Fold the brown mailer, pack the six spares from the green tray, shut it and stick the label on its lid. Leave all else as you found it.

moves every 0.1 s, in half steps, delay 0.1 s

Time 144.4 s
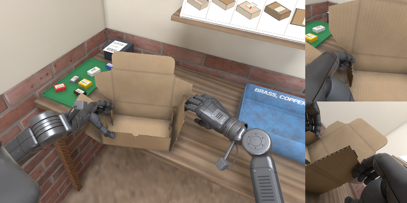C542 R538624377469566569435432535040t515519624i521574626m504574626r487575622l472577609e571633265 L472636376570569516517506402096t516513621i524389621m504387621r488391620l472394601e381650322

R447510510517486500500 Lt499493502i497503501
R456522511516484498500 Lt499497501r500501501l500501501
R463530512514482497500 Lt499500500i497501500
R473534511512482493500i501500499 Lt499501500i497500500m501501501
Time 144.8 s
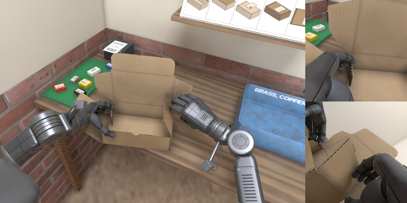C542 R527626379462557573433429521040t515519624i521574625m504574626r487575622l472577609e564639269 L472636376571569515517505402096t516510622i524391622m503388621r488391620l472394601e381650322

R482536509507484490500 Lt499502500i497499500
R487530508502490479500 Lt499503499r500501500
R489520505499494473500
R491510503497498464500i500497500 Lt500503499r500496498l500497498
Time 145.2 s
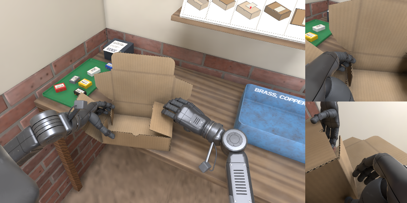C542 R523633381458555572426433509041t515519624i521576625m504574626r487575622l472577609e559640273 L472636376570569516517505402096t515513622i525390621m503387622r488392621l472395602e381650322

R492506502495500461500i500497501 Lt500501500r500501500l500501500
R492502502495500461500e527460511 Lt500501500r500498499l500497498
R492504502495500461500 Lt500501499i497499499r500496498l500495497
R490504501495500461500 Lt500499500i497500500r500502501l500499500
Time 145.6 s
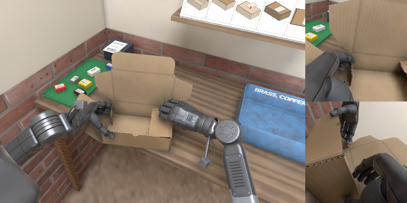C542 R522635382473566570411455509040t515519624i521574625m504574626r487575622l472577609e563634275 L472636376570569516517505402096t515516621i525390621m503387622r488392621l472396603e381650322

R490506501495500461500 Lt500501499i496499499m501501500r500497498l500497497
R490506501497500462500 Lt500499501i496500501m501501501r500504502l500504502
R492510502497500464500 Li496500500
R493518503498500474500 Lt500501500r500497499l500497498
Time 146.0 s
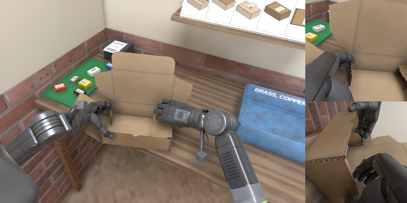C542 R521636382493573568402481510040t515519624i521573625m504574626r487575622l472577609e566627279 L472636376570569516517505402096t515517620i525389621m503387621r488390619l472393600e381650322

R496526502498500484500i500501500 Lt500498501r500502501l500501501
R499520502498500492500
hold
Lt500498500
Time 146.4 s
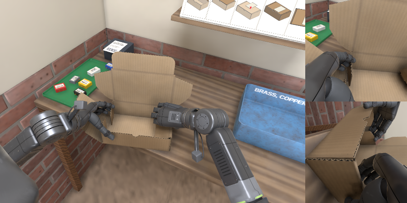C542 R520640383503574567401494510041t515519624i521574625m504574626r487575622l472577609e566625280 L472636376570569516517505402096t515517621i525389621m503386622r488392621l472394601e381650322

hold
Ri501499500
R503502499493500500500
R510504499477500499500 L500506500
R514508500465500498500 L500508500
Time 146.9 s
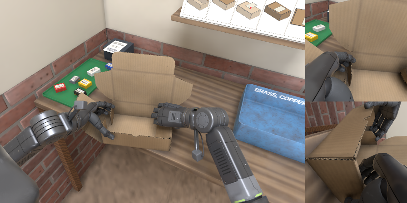C542 R521641383503577564401495511041t515519624i521575625m504574626r487575622l472577609e566624281 L472636376570569516517505402096t515516621i525389621m503386622r488394622l472396602e381650322

R514506500461498498500
R511512498462498499500 L500510500
R507516497467500499500
R504516498476500500500i500497500
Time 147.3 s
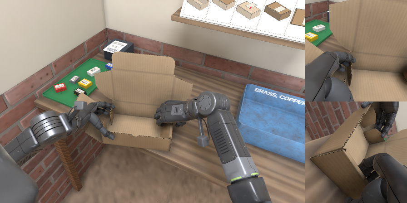C542 R523644382503591541401499510041t515519624i521576626m504574626r487575622l472577609e562617289 L472637376571569516517505402096t515516621i525389621m503386622r488394622l472396602e381650322

R503508499
R501502498m500500499
hold
Rt500504501m500494500r500494500l500495500
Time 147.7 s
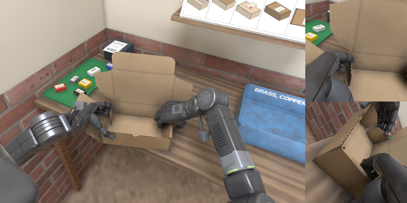C542 R523645381503594534401499510041t515519624i521575626m504574625r487575622l472577609e559615292 L472637376571569516517505402096t515516621i525389621m503386622r488394622l472396602e381650321

Ri500499499m500495500
Rt500504500i500499500m500501500r500494500l500495500
Rt500505500i500499500m500501500r500494500l500495500
Rt500505500i500501500m500501500r500499499l500495500
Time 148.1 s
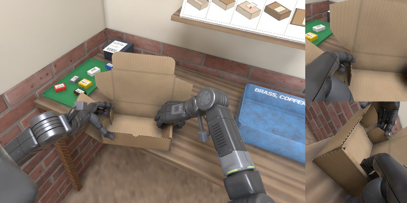C542 R523646381503594534401500510036t515523625i521575625m504573625r487569622l472571609e559616292 L472637376571569516517505402096t515516621i525389621m503386622r488394622l472396602e381650321

Ri500500499r500499499l500495500
Rt500505500i500500499l500495500
Rt499505500i500501500l500495500
Rt499505500r500499500l500495500
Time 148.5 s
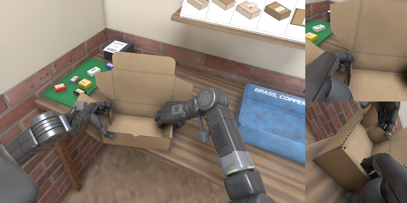C542 R524646381503594534401500510031t516529625i521576625m504574626r487569622l472565609e559616292 L472637376571569516517505402096t515516621i525388621m503386622r488394622l472396602e381650321

Rt500504500l500495500
Rt500505500l501500500
Rt500501499m500499499r501500500l501506500
Rt501513496i500494500m500496499r500499500l501510500
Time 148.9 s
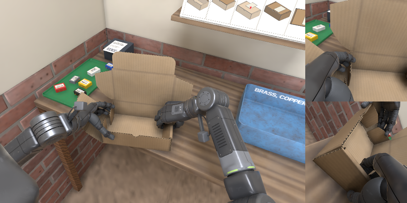C542 R524646381503594534401500510028t515533625i521577625m504574626r487569622l472563610e559616292 L472637376571569516517505402096t515516621i525388621m503386622r488394622l472396602e381650321

Rt503524490i500487498m500492498r500498499
Rt504531485i499483496m500490497r500496499
Rt504530486l500500499
Ri499484496m500490497r501495499
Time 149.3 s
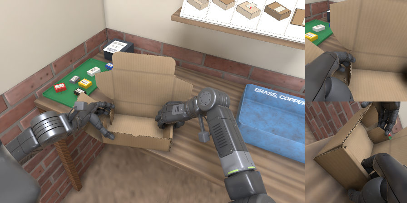C542 R524646381503594534401500511021t515536623i521573625m504572625r487569621l473572610e560616292 L472637376570569516517505402096t515516621i525388621m503386622r488394622l472396602e381650321

Ri500485497
Rt503527487i500487497m501492498r500495499l500498500
Rt503527487i500488497
Rm500493498r500496499
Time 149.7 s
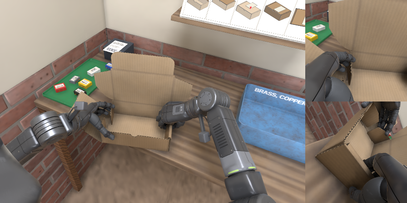C542 R524646381503594534401500510013t516540622i521568624m504568624r488566621l473570609e560616292 L472637376570569516517505402096t515516621i525388621m503385622r488394622l472396602e381650321

Rt503525488i500489497r500495499
Ri500489497l500499500
Rt503523489m500494499
Ri499491498r501496499
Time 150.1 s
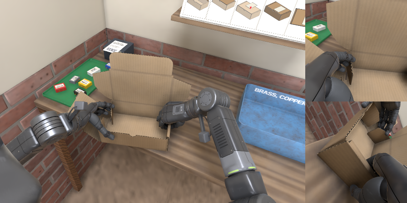C542 R524646381504594534401500511006t515544621i521565623m504565623r487564620l473568609e560616292 L472637376570569516517505402096t515516621i525387620m502385621r488394622l472396602e381650321

Ri499491498m501494499r501495499l500499500
hold
Rt502522490i500490497
R496500499499500497500m500494498r500495499
R494504501500500493500t502523489
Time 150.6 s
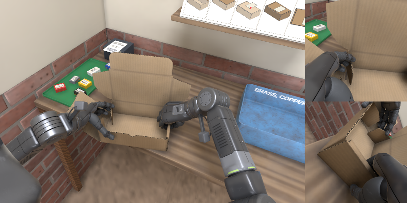C542 R524646381503594534401500510004t516545622i521564624m505564624r488563621l473567609e560616292 L472637376570569516517505402096t515516621i525387620m502384621r488394622l472396602e381650321

R493506500499500490500i499489497m500493498r500494498
R493508500499500490500
R494512501498500489500
R494514501497500491500t503524488 Lt501502499r500493497l500494496
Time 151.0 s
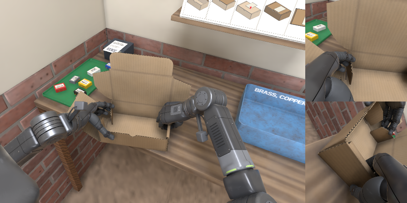C542 R524646381509594534401506510004t515545622i521564624m504563624r487562621l473567609e559615293 L472637376570569516518505402096t515516621i525387620m502384621r488394622l472396602e381650321

Li496502501m502504501
R497516501
Lt500501500
Lm502505501
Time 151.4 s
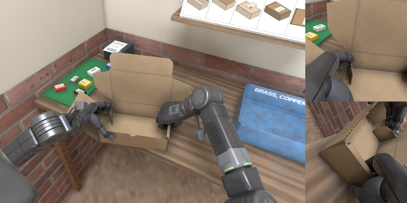C542 R524646381512593533401509510004t515544622i521563624m504563624r487562620l473567609e559614293 L472637376570569516517505402096t515518620i525387620m502384621r488387619l472390598e381650321

Li495503501m503506501
Li494503501
Lm503506502
R497512501t501512495i500495499m500497499r500498500 Li493504501m503507502
R497508501499502502500t500499500i500499500m500499500r500499500 Li492504501m504507502
R497504501499502504500i500501500m500501500r500501500l500501500 Lm504508502
R500500500500500507500t500499500i500502500m500502500r500502500l500502500 Li491504501
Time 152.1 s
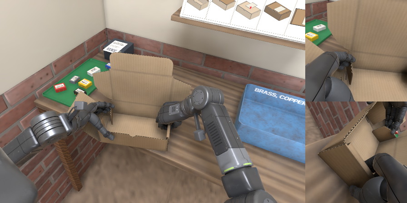C542 R524647381511594533401508511006t515542623i521563624m504563624r487562621l473567609e559614293 L472637376570569516518505402096t515518620i525388621m502386621r488387619l472390598e381650321

R500494500501500506500t500500499i500503500m500503500r500503500l500503500 Lm505508502
Rt500499499i500503500m500503500r500503500l500504500 Li490503500
Rt500485501i500510501m500509501r500509500l500509500 Li490503500
Rt500480501i500509501m500507501r500508501l500506500 Li489503500m506508502
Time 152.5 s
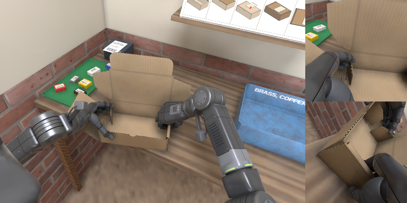C542 R524646382509594533401505511012t515540623i521567624m504566624r487565621l473571609e559615293 L472637376570569516518505402096t515519620i524389621m502386621r488387619l472390598e381650321

Rt500483501i500506501m500504501r500505501l499503500 Li489503500
Rt500493500i500500501l499498500 Li488503500
Ri500498500m500499500 Lt500499500m507509503
R502498497i500497500 Li487503501
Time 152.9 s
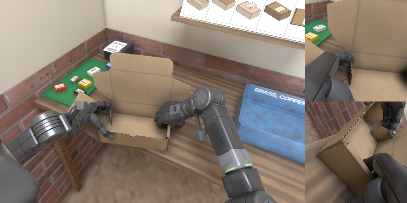C542 R524646382509594533401505511036t515522624i521574626m504572625r487572622l472575609e559615293 L472637376570569516518505402096t515518620i524389621m502386621r488387619l472390598e381650322

R503498495t500500501 Li487503500m508510503
Li486503500m509510503
hold
Li485503499
Lm510510502
R501498498t500499500i500501500m500501500r500502500l500501500 Li484503499m510511502
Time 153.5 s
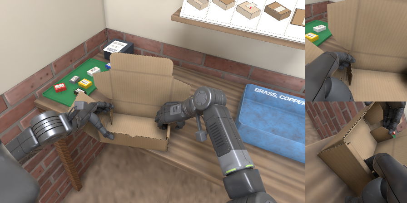C542 R524646381509594534401505511035t515522625i521572625m504571625r487572622l472574609e559615292 L472637376570569517518506402096t515518620i524389621m502387622r488387619l472390598e381650322

R502484494506502506500t500495500i500505500m500505500r500505500l500505500
R502464489512502515500e526504476 Lt500500499i483503499m511511502
R503454485515504520500
R500452486518504519500 Li482503499m512511502
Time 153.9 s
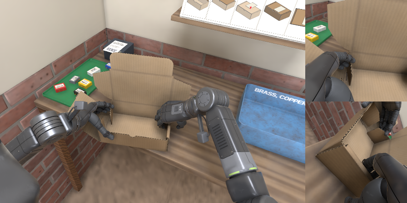C542 R524643380505593537401500512042t515519625i521575625m504575625r487576622l472578609e562615290 L472637376570569517518506402096t515518619i524389621m502387622r488387619l472390598e381650322

R508442488513504513500 Lt500500501m512512502
R520428492 Li481503499
R528446495 Lm513512502
R524480497 Li480503498
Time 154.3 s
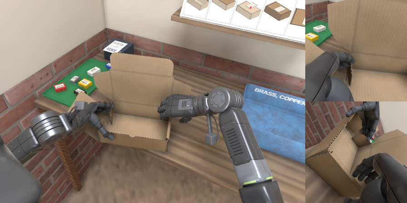C542 R526631378497589545402490514044t515517625i521577625m504576625r487577622l472579609e567615286 L472637376570570517518506402096t515519619i524389621m502387622r488387619l472390598e381650322

R516506498 Lm513512502
R507514497 Li479503497
R501518498 Li479502497m514512502
R498516499
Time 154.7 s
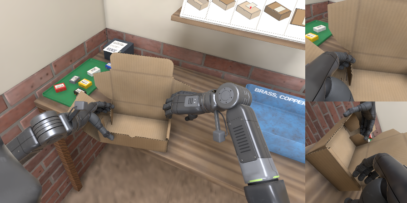C542 R529630378497589545402490514044t515517625i521577625m504576625r487577622l472579609e567614285 L472637376570570517518506402096t515519619i524389621m502387622r488387619l472390598e381650322

R498522499i501500500 Lm514513502
R501528498 Lt500498500
R503528499 Lm515513502
hold
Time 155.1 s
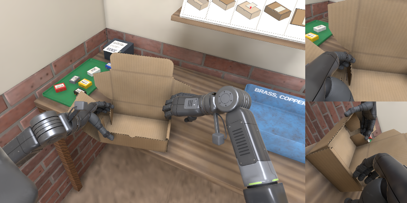C542 R529631378496589546402488514044t515517625i520576625m504576625r487577622l472579609e567615285 L472637376570570517518506402096t515518620i524389621m502387622r488387619l472390598e381650322

Li478501498m515514502
hold
Ri503500502 Lt500500501
Li478501497m515514502
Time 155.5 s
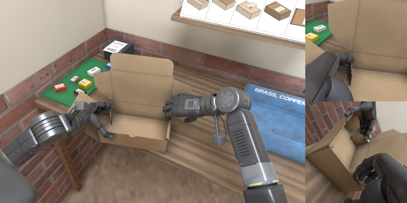C542 R529631378495589546402487514045t515517625i519577624m504576625r487577622l472579609e567616285 L472637376570570517518506402096t515517619i524389622m503387622r488387619l472390598e381650322

hold
Ri504499501 Li478501496m516514502
L503504499m516515502
L503490499
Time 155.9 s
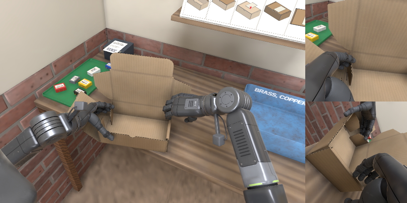C542 R529631378495588546402487514045t515517625i520576626m504576625r487577622l472579609e567616285 L472637376570570516518506402096t515519620i524389621m503387622r488387619l472390598e381650322

L504472501
L504458501
R501522498i503501501 L503450499t501501499i479495494m517511501r500497498l500497498
R496500499 L501448498t503504497i486492492m513503498r500495496l500495496
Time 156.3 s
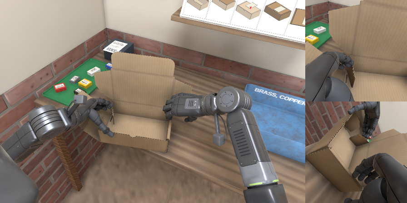C542 R529631378495589546402487514044t515517625i521576626m504576625r487577622l472579609e567616285 L472631376570570515517504402096t515519620i516392622m508393623r488387619l472390598e383649325

R487480501 L501446498t499505497i498490495m502493497l500496497
R473484501i502501500 L512444493i502492497m499491497
R464498500499498497500i500501500 L518446488t499499500i504498500m497500502r500503502l500503502e531474533
R472522498494498494500i498500499 L514462490502502501500t500492505i503506505m497509506r500510506l500509506
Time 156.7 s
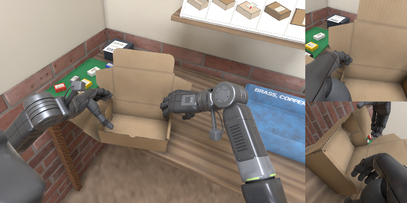C542 R526629379497589545402489514044t515517625i524576626m504576625r487577622l472579609e567614286 L474621375570569515517503402096t515523617i518384618m507384620r488382615l472386595e388645331

R484538499488500489500 L504482501503502502500t501488506i502512507m498512505r500512506l500511508
R491548499485500487500 L499494509503504502500i501513506m499512503r500512504l500510507
R492544497485500490500t500504500i499496500m500497500r500497500l500496500 L498494511t500488503i500515503m500512501r500511502l500508505
R497526498490500493500t500506500i499495500m500495500r500495500l500494500 L497492508502502501500t500490502i500511501m500512500r500511501l500507504
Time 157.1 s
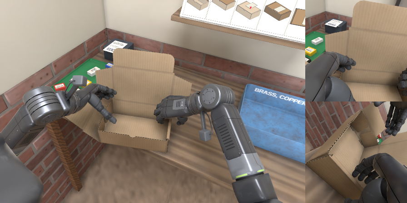C542 R523637379503593537401497514044t515517625i522576625m504576625r487576622l472579609e563614289 L475617376570570515515505401096t515512623i521397625m504398625r488396621l472398603e391641334

Ri499495500m500495500r500495500l500494500 L498494506503502502500i500510500m500512500r500512500l501509504
Rt500505500i500495500m500495500r500495500l500494500 L499494504t500498500i500511500m500512500r500511500l501510504
Rt500505500i500495500m500495500r500495500l500494500 L499496504503502499500t500499500i500512500m500512500r500511500l500510503
Rt500505500i500495500m500495500r500495500l500495500 L499494504503502499500t500493500i500511500m500512500r500512500l500510501
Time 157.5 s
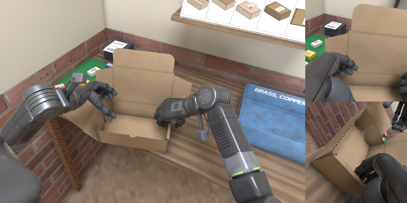C542 R522640378504594534401500514031t515523625i521569625m504570625r487570622l472571609e562614290 L475616378569571515514507401076t515503625i521412626m504413625r488410622l473409609e390640335

R505500496t500505500i500495500m500495500r500495500l500495500 L499496509503502502500t500488500i500511500m500510500r500512500l500512500
R529500493500506500500t500506500i500495500m500495500r500495500l500495500e516494487 L499494516507506504500t500489500i500505500m500505500r500505500
R556500489500512500500t500506500i500495500m500495500r500495500l500495500 L498494525508510506500t500490500i500505500m500503500r500505500
R571498487500516500500t500506500i500499500m500495500r500495500l500495500 L496494531510510507500t500489500
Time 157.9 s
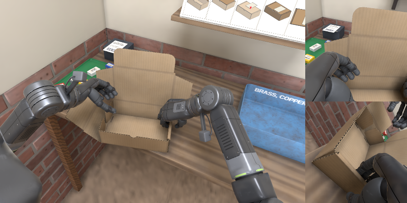C542 R526640378506594534401500516019t515530625i521563626m504564625r487564622l472565609e563614289 L474615381568571515510511401053t515492625i521423626m504424625r488422622l473422609e389639335

R571498487500516500500t500506500m500495500r500495500l500496500 L497494534510510507500t500500499i500501500l500501500
R571498487500516500500t500506500m500495500r500495500l500495500 L497494534511510505500t500492499i500506499m500503499
R571498487500516500500t500506500m500495500r500494500l500495500 L497492534511510505500t500498500i500501500m500501500
R572498486500516500500t500507498i500496499m500498499r501498499l500497500 L495494533513510506500t500495500
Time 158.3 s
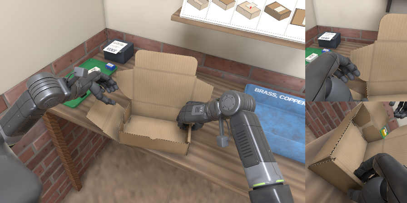C542 R541640375509594533404500528011t515535625i521563626m504559626r487559622l472559609e569614283 L474614388566573515502518402043t515484624i521428625m504427625r488425622l472423609e387637337

R571498487500516500500t502519492i500490497m500496497r501496499 L495494533512510508500t500493500i500502500m500501500
R571498487500516500500t503529485i499484494m501492495r501495498 L496494531510510507500t500498500i500499500m500499500
R567498490501516498500t502523489i499487495m501492496r500497499 L497492534511510505500
R540498491t500506498i500496499m500498499r500499500 L496494531511510505500
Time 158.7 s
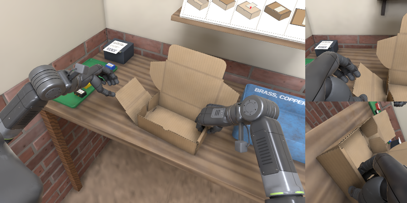C542 R556640373513594532408500538004t517541623i521561625m504558625r488556622l472557609e574613278 L473613395564575516494525403037t515479624i521428625m504426625r488425622l472423609e385634338

R515498496500504500500t499497501i500501500m499501501r500502500 L495496528508508506500
Rt499496501i500502500m499502501r500503500l500502500 L497494527508508506500
R498492499t499496501i500502500m500503501r500504500l500503500 L495494525509508504500
R498460499t499497500i500503500m500503500r500504500l500504500 L497496515
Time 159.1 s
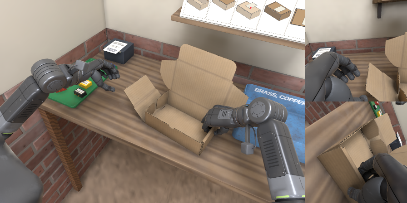C542 R560640372514594531409500541009t516537624i521563625m504560626r488558621l472558609e575613276 L473613401562577517486531406040t515480624i521426625m504426625r488425622l472423609e384632339

R494428501t500497500m500503500 L498498503502502501500
R481424504493502503500t499490500i500508500m500507499r500508500l500508500e494456527
R466446508487504506500t499486500i500513500m500511499r500510500l500513500
R447476515479506510500t499482500i500517500m500513500r500515500l500515501
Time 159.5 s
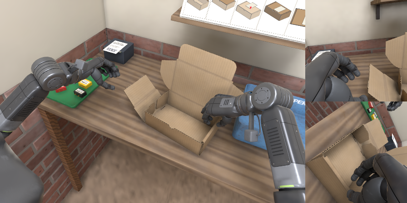C542 R558628373513595528409500542022t516531625i521568625m504565625r488564621l472565609e575607279 L472613403561577517485533407040t515480624i521426625m504426625r488425622l472423609e383631340

R433496520474508514500t500482500i500518500m500515500r500517500l499519500
R427506523473510515500t500482500i500518500m500517500r500514501l501516500
R432508519474510514500t500482500i500514501m500518500r500519500l501515498
R454504510483506508500t500482500i500517499m500519500r500519500l501512496
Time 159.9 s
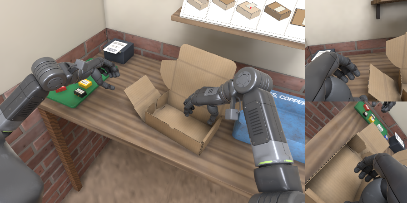C542 R544627377504599510412499547065t515508625i521591626m504585625r487583622l472588610e567603289 L472613403561577517485532407040t515480624i521426625m504426625r488425622l472423609e383631340

R482500502t500486499i500511499m500514500r500516499l500510496
Ri500505499l499507497
Ri500498501l499507497
Rt500499500
